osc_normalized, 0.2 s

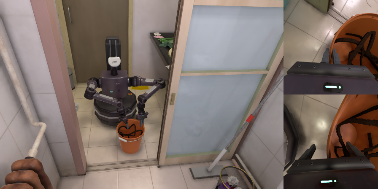R 408 96 204, 5 21 -98, 92 38 13, 104. L 471 264 242, 39 4 -92, 42 -90 14, 11. Camera 1818 22 1556, -82 13 -56, 13 99 4

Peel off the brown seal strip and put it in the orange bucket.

[0.001, -0.003, 0.022, 0.009, -0.007, 0.004, -0.89, 0.000, 0.000, 0.000, 0.000, 0.000, 0.000, 1.00]
